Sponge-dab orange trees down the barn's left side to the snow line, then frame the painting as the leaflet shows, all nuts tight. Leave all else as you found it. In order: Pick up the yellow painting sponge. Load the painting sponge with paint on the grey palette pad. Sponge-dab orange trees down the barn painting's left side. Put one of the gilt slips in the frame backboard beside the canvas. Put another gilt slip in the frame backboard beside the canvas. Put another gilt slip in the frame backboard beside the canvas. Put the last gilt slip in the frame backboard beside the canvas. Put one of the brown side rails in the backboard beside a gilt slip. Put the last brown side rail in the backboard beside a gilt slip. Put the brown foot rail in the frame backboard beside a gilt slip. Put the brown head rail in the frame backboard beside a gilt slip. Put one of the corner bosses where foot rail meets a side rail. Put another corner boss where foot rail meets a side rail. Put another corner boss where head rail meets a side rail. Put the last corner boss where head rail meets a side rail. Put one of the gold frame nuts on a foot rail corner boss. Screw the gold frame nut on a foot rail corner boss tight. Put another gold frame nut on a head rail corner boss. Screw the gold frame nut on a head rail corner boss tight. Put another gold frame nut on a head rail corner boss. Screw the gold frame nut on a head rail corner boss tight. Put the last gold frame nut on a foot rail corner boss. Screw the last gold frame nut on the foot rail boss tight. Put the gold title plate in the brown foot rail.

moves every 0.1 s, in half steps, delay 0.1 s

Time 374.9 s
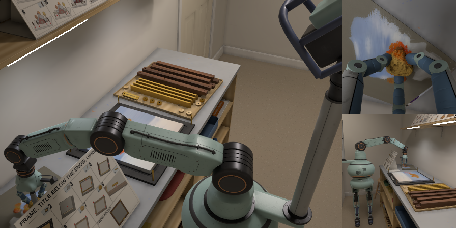C536 R376767474500600500445500416024t500479648i518510648m483510648e454671458

R502534499
R500518500
hold
hold
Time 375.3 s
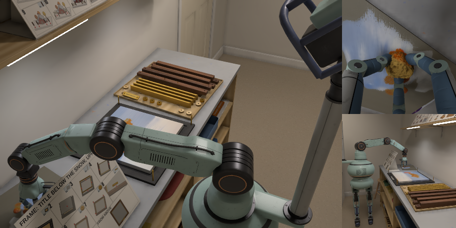C536 R376773474500600500445500416023t500480647i517510647m483510648e454675458

R500486500
R500458500
R504420507
R512402521
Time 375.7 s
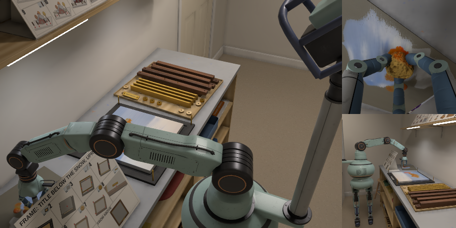C536 R376769474500600500445500416024t500480648i518510648m483510648e454672458

R528418553
R545446587
R554468605
R556478608
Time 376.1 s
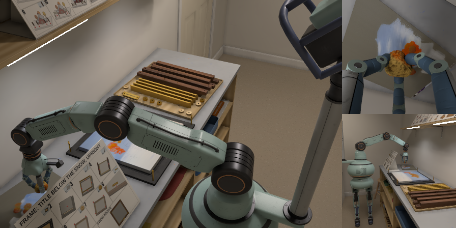C536 R382752486499600500445500416024t500479648i518510648m483510648e460657463

R559484609
R560484606
R563486609
R567486607
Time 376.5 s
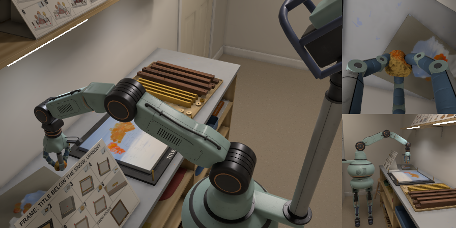C536 R397748513500600500445499416024t500479648i518510648m482510648e468649478

R571488602
R575490598502502499500
R579492596
R582492596
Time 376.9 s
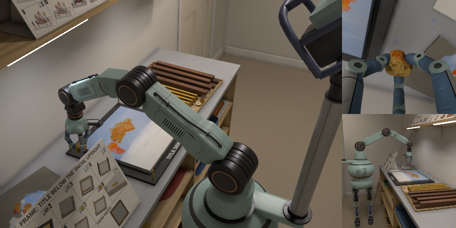C536 R411746532500600500445499417024t500479648i518510648m482510648e474646486

R580492590
R577494583
R561496567
R542498545
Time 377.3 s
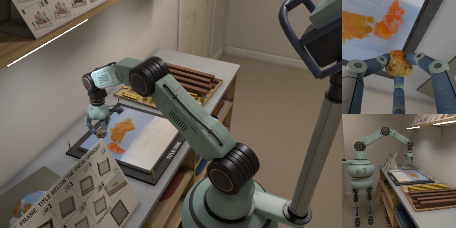C536 R428744553499600500445499417024t500479648i518510648m482510648e483644497

R522498522
R507498508
hold
hold
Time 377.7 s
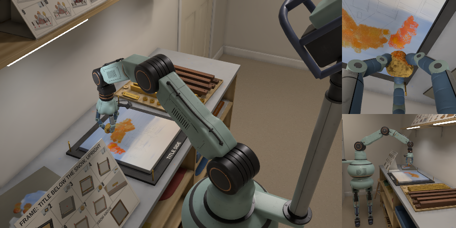C536 R434743559500600500445500417024t500479648i518510648m482510648e486644500

R515512494
R537528488
R556542485500502500500
R564550483
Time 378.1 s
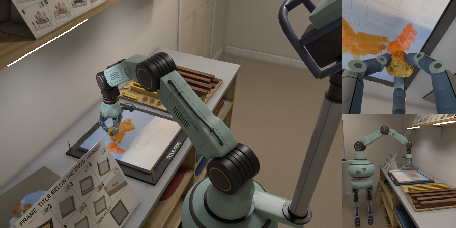C536 R440748557500600500445500417024t500479648i518510648m482510648e487642500

R546552488
R524554493
R508562498
R502568499
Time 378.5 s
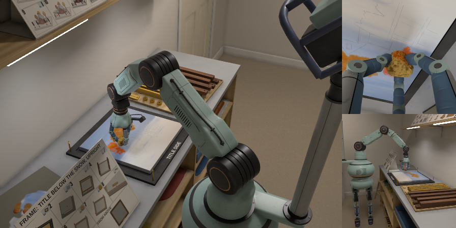C536 R448759555500600500444500417024t500479648i518510648m482510648e489641501

R500546500
R500508500
R500466500
R498442501
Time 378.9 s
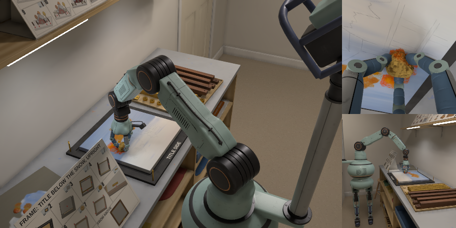C536 R448766555500600500444500417024t500480648i518510648m483510648e487646503

R486456508
R477490515
R480534513
R494560506
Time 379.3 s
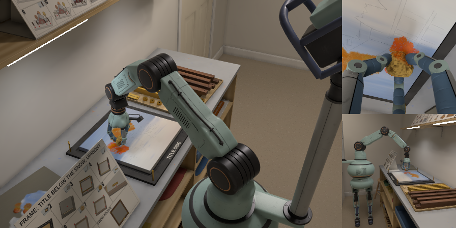C536 R445760557500600500444500417024t500480648i518510648m483510648e488644502

R501544502
R500510500
R500468500
R499442503
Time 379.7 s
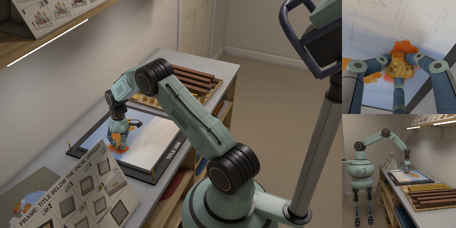C536 R445766557500600500444500417024t500480648i518510648m483510648e486649504

R493454516
R483488528
R487534521
R495560507
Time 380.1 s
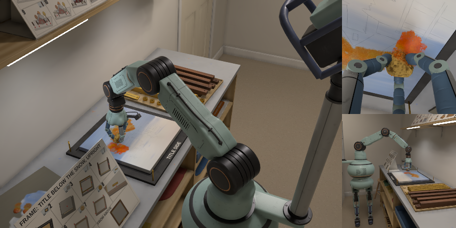C536 R442761562500600500444500417024t500480648i518510648m483510648e486650505

R498544501
R500508500
R502468499
R501444502
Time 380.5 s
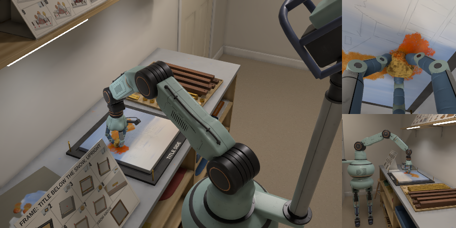C536 R442766562500600500444500417024t500480648i518510648m483510648e485653506

R496456514
R494490522
R495532519
R498560505
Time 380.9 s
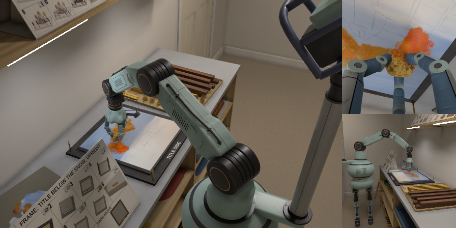C536 R441760565500600500444500417024t500480648i518510648m483510648e487651506

R500544500
R500508500
R500468500
R500440500
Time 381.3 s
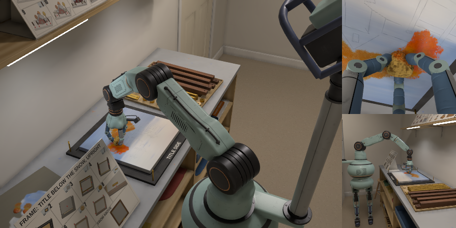C536 R441766565500600500444500417024t500480648i518510648m483510648e486656508

R500436500
R500446496
R499440487
R498428480
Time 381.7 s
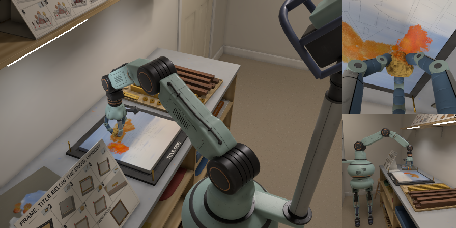C536 R441752564500600500444500417024t500480648i518510648m483510648e488648505

R497436479
R498454480
R499476489
hold
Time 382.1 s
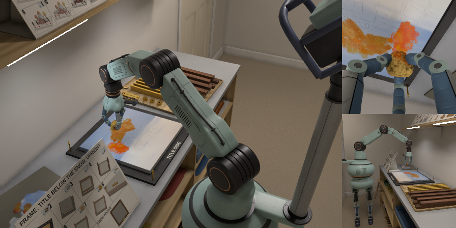C536 R441740560500600500444500417024t500480648i518510648m483510648e490639500

hold
R509504479
R521508456
R534512430
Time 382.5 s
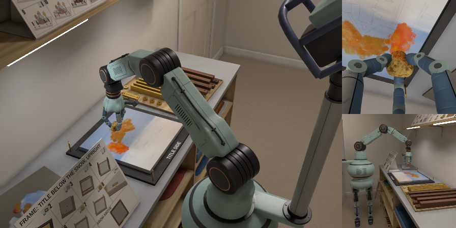C536 R442741557500600500444500417024t500480648i518510648m483510648e490638498

R544516411
R551518398
R553520394
R554520396
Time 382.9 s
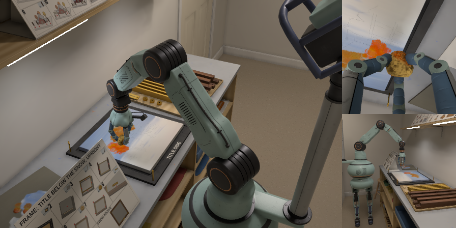C536 R452744537499600501444500417024t500480648i518510648m483510648e494626488

R553520394
R552520397
R549518404
R538514424499498498500
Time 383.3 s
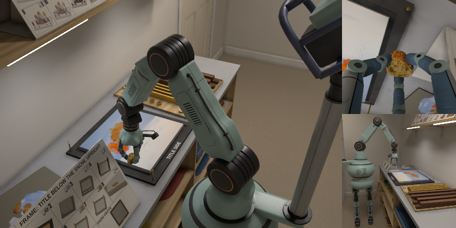C536 R464749514499600501444500417024t500480648i518510648m483510648e498617476

R525510447
R513506474
R503502494497500499500
R500500500
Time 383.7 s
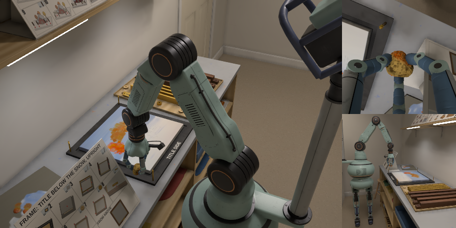C536 R469750504500600500445500417024t500480648i518510648m483510648e500614470

hold
R500504500
R497526495
R494552490
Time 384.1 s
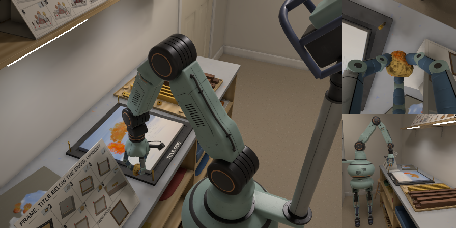C536 R469751504500600500445500417024t500480648i518510648m483510648e499614471

R494578490
R495588491
R497574495
R499550498
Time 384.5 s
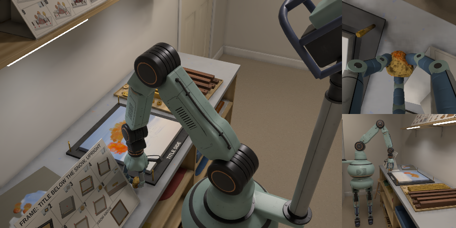C536 R468768502501600499445500417024t500480648i518510648m483510648e489624477

R502524499
hold
R500500500
hold
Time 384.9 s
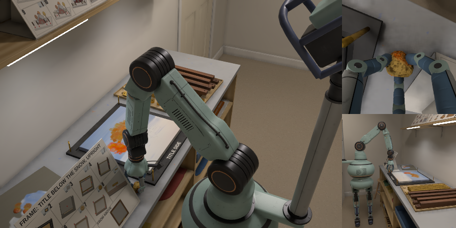C536 R468773502500600500445500417024t500480648i518510648m483510648e485628479

hold
Rt500498499i501501499m499501499
Rt500490499i508505499m491505499
Rt500485499i513508499m487508499
Rt500487499i512507499m488507499
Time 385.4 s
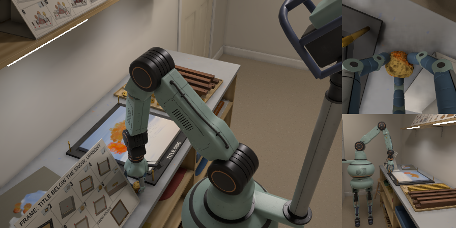C536 R468773502500600500445500417037t500473647i523513647m477513647e485628479

hold
Rt500498500i503502500m497502500
hold
hold
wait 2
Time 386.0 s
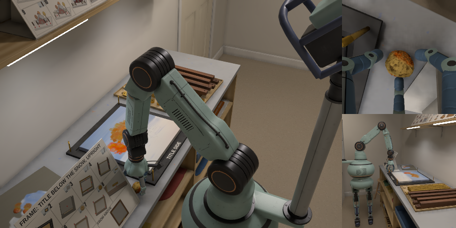C536 R468773502500600500445500417058t500463647i532519647m468519647e485628479

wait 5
R500496500
R500472500
R501442502
R506412515
R513398532500498500500
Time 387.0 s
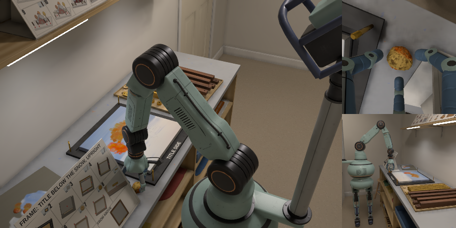C536 R468764502500600500445500417058t500463647i532519647m468519647e493620475

R519416542
R520448544
R511476528
R503494510
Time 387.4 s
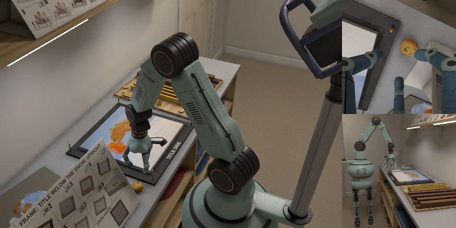C536 R471749510500600500445499416058t500463647i532519647m468519647e502614473

R498500501502500499500
hold
R500500500
R503500498t500506500i495497500m506497500
